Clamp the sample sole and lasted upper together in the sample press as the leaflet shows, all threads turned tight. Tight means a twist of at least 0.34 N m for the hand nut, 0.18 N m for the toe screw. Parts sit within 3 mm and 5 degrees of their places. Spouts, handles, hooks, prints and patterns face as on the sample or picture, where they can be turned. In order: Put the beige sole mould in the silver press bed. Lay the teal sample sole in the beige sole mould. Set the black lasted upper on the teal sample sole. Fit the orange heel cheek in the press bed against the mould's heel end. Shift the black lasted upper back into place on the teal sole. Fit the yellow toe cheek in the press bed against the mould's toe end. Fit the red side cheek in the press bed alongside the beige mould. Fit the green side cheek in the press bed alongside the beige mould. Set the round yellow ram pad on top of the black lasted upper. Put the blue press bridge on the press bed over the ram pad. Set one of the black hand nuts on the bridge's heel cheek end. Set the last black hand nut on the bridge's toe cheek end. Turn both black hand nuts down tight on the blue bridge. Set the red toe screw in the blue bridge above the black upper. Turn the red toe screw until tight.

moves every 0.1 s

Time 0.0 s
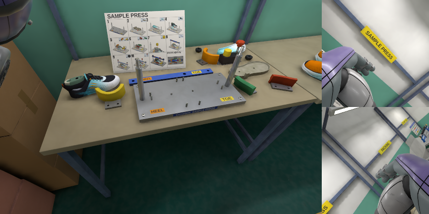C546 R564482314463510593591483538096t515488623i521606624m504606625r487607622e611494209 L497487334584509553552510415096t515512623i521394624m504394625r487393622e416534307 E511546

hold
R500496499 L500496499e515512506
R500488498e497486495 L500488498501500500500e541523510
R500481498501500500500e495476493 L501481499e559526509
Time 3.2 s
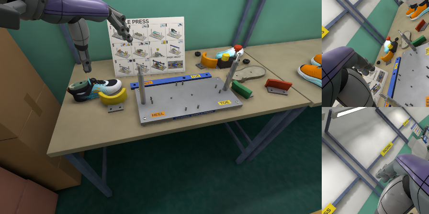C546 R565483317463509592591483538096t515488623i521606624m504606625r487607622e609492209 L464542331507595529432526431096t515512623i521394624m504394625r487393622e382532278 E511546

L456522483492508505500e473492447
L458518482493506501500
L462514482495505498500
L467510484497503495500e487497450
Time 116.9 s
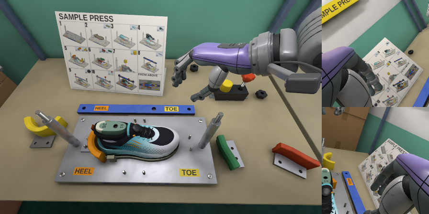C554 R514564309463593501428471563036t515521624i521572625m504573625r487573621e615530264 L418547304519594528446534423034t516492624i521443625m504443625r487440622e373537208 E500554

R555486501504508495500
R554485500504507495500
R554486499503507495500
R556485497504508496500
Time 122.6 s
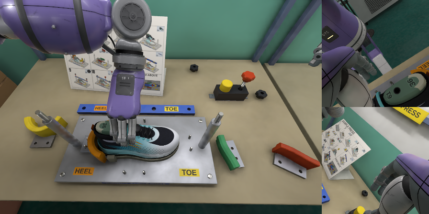C554 R573548305480594528446466577036t515521624i521572625m504573625r487573621e620533208 L474584298493600500505501600082t515502624i521405626m504405625r487405621e415524299 E500554

hold
L500500500
L500501500
L500507500
L500515500
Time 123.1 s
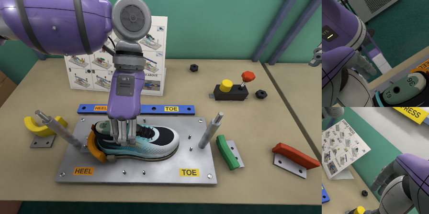C554 R573548305480594528446466577036t515521624i521572625m504573625r487573621e620533208 L474585298493600500504500600082t515502624i521405626m504405625r487405621e415525299 E500554

L500527500
L500535500501501500500e505516503
L500537500e506516503
L500531500
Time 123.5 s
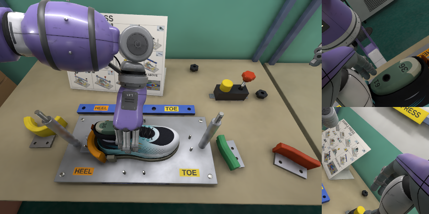C554 R573547305480594528446466577036t515521624i521572625m504573625r487573621e620533208 L474597298493600500505500600082t515502624i521405626m504405625r487405621e417530300 E500554

L500523500500500500500
L500517500
L500509500
L500503500
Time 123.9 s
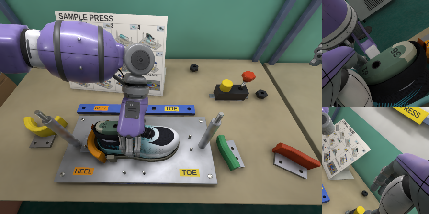C554 R573547305480594528446466577036t515521624i521572625m504573625r487573621e620533208 L474605298493600500505500600082t515502624i521405626m504405625r487405621e418535300 E500554

hold
hold
L500499500500499500500t500494500i500505500m500505500r500506500
Lt500489500i500510500m500511500r500512500
Lt500488500i500511500m500512500r500513500
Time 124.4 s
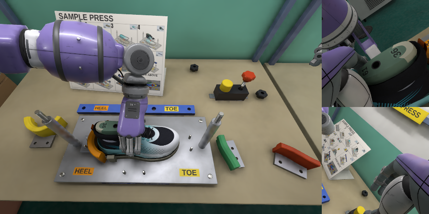C554 R573547305480594528446466577036t515521624i521572625m504573625r487573621e620533208 L474605298493600500504500600067t515494624i521412626m504412625r487412621e417535300 E500554

Lt500489500i500511500m500512500r500508500
Lt500495500i500502500m500501500r500501500
Lt501478498i500509500m501504499r500503500
Lt503463493i500517498m501508498r500505500
Lt503459491i499522497m500512497
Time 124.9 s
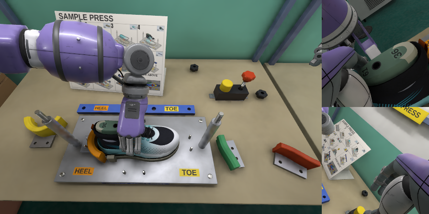C554 R573547305480594528446466577036t515521624i521572625m504573625r487573621e620533208 L474604298493600500504500600062t515491624i521414625m504414625r487413622e417535300 E500554

Lt503459490i499524496m500515497
Li499525497r501507500
Li500524497
hold
L500499501
L499497501
hold
L500497500
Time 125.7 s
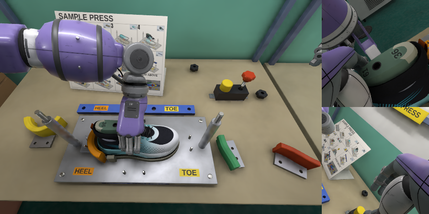C554 R573547305480594528446466577036t515521624i521572625m504573625r487573621e620533208 L473604299493600500504500600061t515491625i521414625m504414625r488413622e417535300 E500554

hold
hold
L499498498501499500500
L497498497501498500500
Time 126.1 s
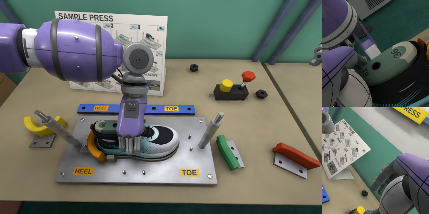C554 R573547305480594528446466577036t515521624i521572625m504573625r487573621e620533207 L473604298493600501503499600061t516491625i521414625m504414625r488414622e417534300 E500554

R500500500 L496498498501498500500
L496499499501498499500
L497498499
L497498499
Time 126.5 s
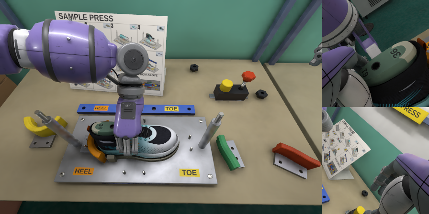C554 R573547305480594528446466577036t515521624i521572625m504573625r487573621e620533208 L472604298493600502501498600061t516491625i521414625m504414625r488414622e414534299 E500554

hold
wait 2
L499498500
L498498499500501499500
L499498499500501498500
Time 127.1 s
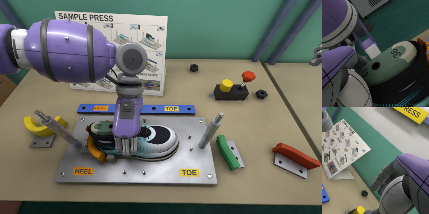C554 R573547305480594528446466577036t515521624i521572625m504573625r487573621e620533208 L471603298493600502502498600061t516491625i521414625m504414625r488414622e413534298 E500554

hold
L502498500
L503499500
L503500500
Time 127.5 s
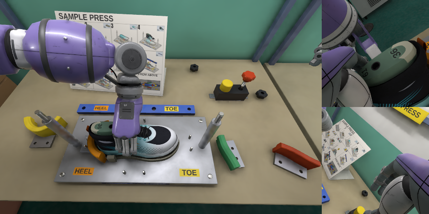C554 R573547305480594528446466577036t515521624i521572625m504573625r487573621e620533208 L472603298495600502502498600061t516491625i521414625m504414625r488414622e413534298 E500554

L502501500
Lt501459490m501514498r500506499
hold
hold
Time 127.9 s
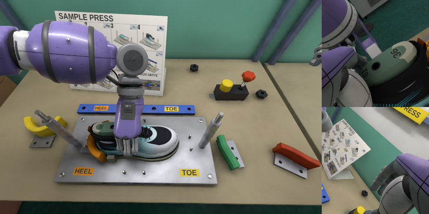C554 R573547305480594528446466577036t515521624i521572625m504573625r487573621e620533208 L472604298495600502502498600061t516491625i521414625m504414625r488414622e414535299 E500554

L500500500t500478497i500512499m500507499r500503500
Lt501500500i500500501m499500500r500500501
Lt500501500i500499500m500499500r500499500
Lt500501500i500498500m500498500r500498500
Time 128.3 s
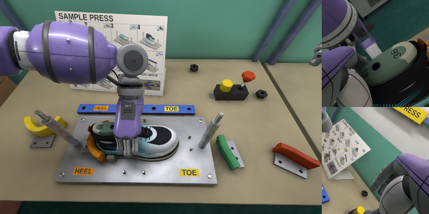C554 R573547305480594528446466577036t515521624i521572625m504573625r487573621e620533208 L472604298495600502502498600065t516493625i521413626m504413626r488413622e414535299 E500554

Lt500501500i500498500m500498500r500498500
Lt500501500i500498500m500497500r500497500
Lt500508500i500493500m500492500r500492500
Lt499507500m500494500r500493500
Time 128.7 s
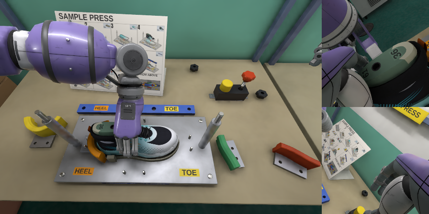C554 R573547305480594528446466577036t515521624i521572625m504573625r487573621e620533208 L472604298495600502502498600076t516498625i521407626m504407626r487407622e414535299 E500554

Lt499504500i500497500m500498500r500497500
Lt499500500i500502500m500502500r500502500
Lt500498500
hold
Lt500499500
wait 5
L500497500
L500492500e499493500
